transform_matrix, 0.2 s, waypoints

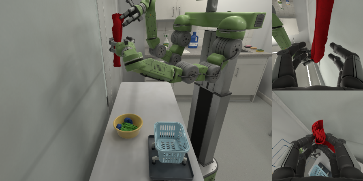R 587 -75 768, 85 41 -34, 21 -85 -48, 3, tips 18 -8 146, 18 11 146, -18 4 147, -18 -5 147. L 629 -12 671, -12 -98 15, 99 -13 0, 65, tips 18 41 147, 18 -40 147, -18 -40 147, -18 41 146. Base. Camera 904 804 821, -36 -82 -45, -91 41 -2
right matrix: 0.487 0.213 0.847 0.587 -0.335 -0.850 0.406 -0.075 0.807 -0.481 -0.343 0.768; gripper: 0.003; thumb: 0.018 -0.008 0.146; index: 0.018 0.011 0.146; middle: -0.018 0.004 0.147; ring: -0.018 -0.005 0.147
left matrix: -0.016 0.992 -0.125 0.629 -0.145 -0.126 -0.981 -0.012 -0.989 0.003 0.146 0.671; gripper: 0.065; thumb: 0.018 0.041 0.147; index: 0.018 -0.040 0.147; middle: -0.018 -0.040 0.147; ring: -0.018 0.041 0.146
base: 0.000 0.000 0.000

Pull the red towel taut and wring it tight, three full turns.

right matrix: 0.492 0.213 0.844 0.586 -0.328 -0.853 0.406 -0.076 0.806 -0.477 -0.350 0.769; gripper: 0.000; thumb: 0.018 0.029 0.119; index: 0.018 -0.038 0.106; middle: -0.018 -0.044 0.101; ring: -0.018 0.044 0.101
left matrix: -0.029 0.977 -0.211 0.642 -0.138 -0.213 -0.967 -0.016 -0.990 0.001 0.141 0.675; gripper: 0.066; index: 0.018 -0.041 0.147; middle: -0.018 -0.041 0.147
